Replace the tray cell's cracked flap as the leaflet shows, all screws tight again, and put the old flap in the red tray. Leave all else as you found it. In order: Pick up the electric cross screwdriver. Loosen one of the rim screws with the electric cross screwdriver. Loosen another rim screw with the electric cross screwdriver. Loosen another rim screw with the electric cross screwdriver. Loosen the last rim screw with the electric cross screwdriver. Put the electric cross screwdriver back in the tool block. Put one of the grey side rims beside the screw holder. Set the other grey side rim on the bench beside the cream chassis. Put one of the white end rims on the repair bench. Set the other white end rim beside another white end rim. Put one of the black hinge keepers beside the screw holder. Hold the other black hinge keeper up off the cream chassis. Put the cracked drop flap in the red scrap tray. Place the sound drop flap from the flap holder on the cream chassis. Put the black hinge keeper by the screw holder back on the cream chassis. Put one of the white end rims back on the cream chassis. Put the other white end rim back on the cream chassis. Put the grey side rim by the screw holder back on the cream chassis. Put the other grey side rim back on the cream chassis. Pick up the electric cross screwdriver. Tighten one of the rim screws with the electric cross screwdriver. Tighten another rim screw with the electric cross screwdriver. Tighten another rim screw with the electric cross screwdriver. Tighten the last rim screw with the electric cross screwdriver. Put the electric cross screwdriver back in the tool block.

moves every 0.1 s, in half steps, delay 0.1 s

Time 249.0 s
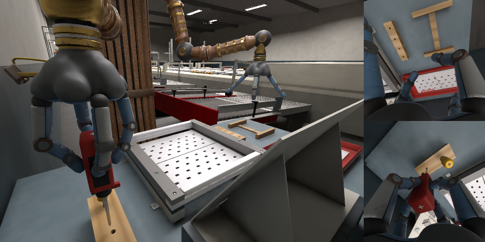C520 R465541317498600495572505569034t500474678i522509676m489528678r470493679e435465420 L602544485500600500542500591054t500537678i643500660m500464679r360500663e506486525

hold
hold
hold
R497498503499496499500
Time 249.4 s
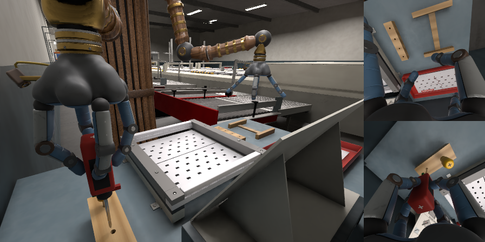C520 R466541317498600494572505569034t500474678i522509676m488528678r470493679e435465421 L602544485500600500542500591054t500537678i643500660m500464679r360500663e506486525

R497500503499492499500
R496500504499492499500
R496498504499492499500
R497500503499492499500
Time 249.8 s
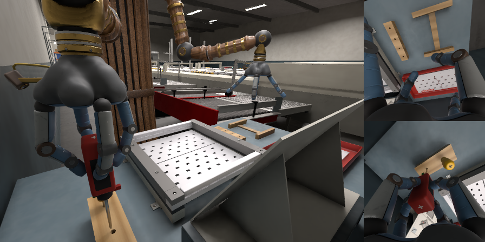C520 R466542317500600493567506574034t500474678i522509676m488528678r470493679e434466422 L602544485500600500542500591054t500537678i643500660m500464679r360500663e506486525

R497500503499492499500
R496502504497492497500
R496504504497492497500
R496512502t501522488
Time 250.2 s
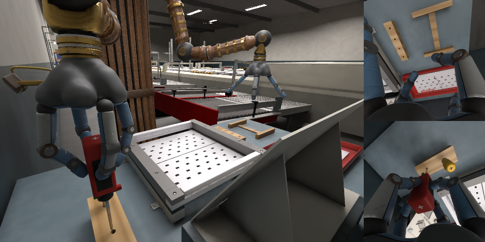C520 R465543318501600491563506577034t500474678i522509676m488528678r470493679e432468423 L602544485500600500542500591054t500537678i643500660m500464679r360500663e506486525

R497522500
R497534503
R499542501
R496546502
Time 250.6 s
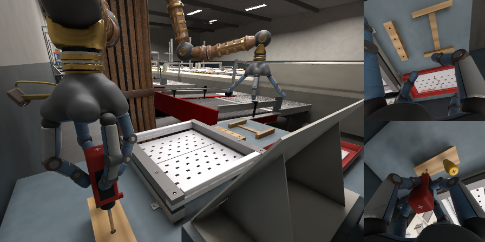C520 R466551318501600491563506578034t500474678i522509676m488528678r470493679e431468422 L602544485500600500542500591054t500537678i643500660m500464679r360500663e506486525

R496542502e505490486
R497532503
R499518501
R499508501
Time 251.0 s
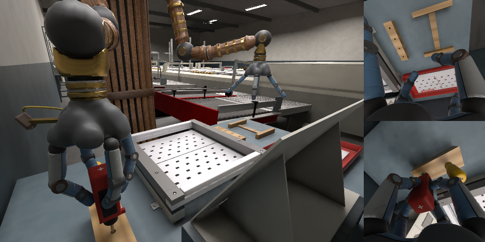C520 R465559317501600491563506578034t500474678i522509676m488528677r470493679e431467421 L602544485500600500542500591054t500537678i643500660m500464679r360500663e506486525

R497500503
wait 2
Rt501517491i480498489m505475486r528501485
Rt500506497i493499497m502491496r510500496
Rt500499500i501500500m500501500r499500500
Rt500499500i501500500
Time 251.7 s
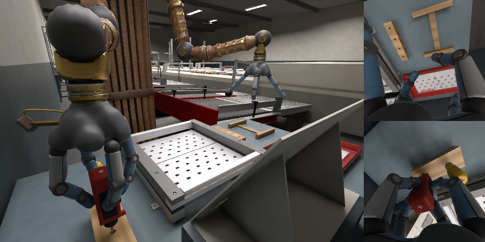C520 R465559317501600491563506578036t500473678i523509676m487529678r468493680e431467421 L602544485500600500542500591054t500537678i643500660m500464679r360500663e506486525

Rt500498500i502500500m501501500r499500500
R497500500t500498500i502500500m501502500r499500500
Rt500494500i507498500m503505500r496501499
Rt500488500i514495502m507512501r491505499
Rt500490500i513494502m509509501r493506499
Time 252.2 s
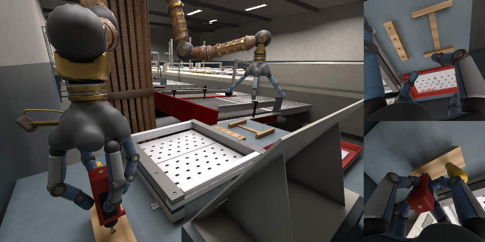C520 R465560317501600491563506578046t500468679i528508676m490533678r465493680e431467420 L602544485500600500542500591054t500537678i643500660m500464679r360500663e506486525

Ri509494502m508505500
R497498503i505496501m505501500r499503500
hold
R499496501
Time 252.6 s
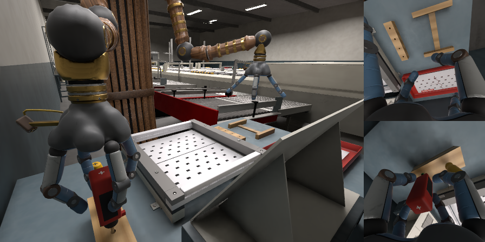C520 R465559318501600491563506578061t500459679i540501678m499540679r459499679e431467421 L602544485500600500542500591054t500537678i643500660m500464679r360500663e506486525

R497480500
R497458500
R497438503
R497424503m501500500
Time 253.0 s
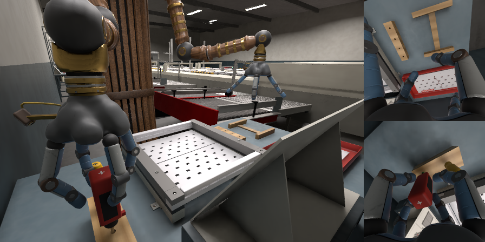C520 R465553317501600491563506578061t500459679i540501678m499540679r459500679e431468423 L602544485500600500542500591054t500537678i643500660m500464679r360500663e506486525

R496418502
R496416504e518490498
R491422525e514500515
R484430548
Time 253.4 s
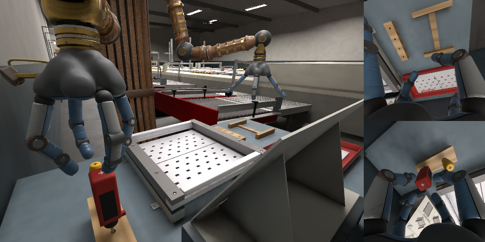C520 R465533320502600490563506578061t500459679i540500679m500540679r459500679e433469426 L602544485500600500542500591054t500537678i643500660m500464679r360500663e506485525

R478448572
R476466583
R478482569
R484492545
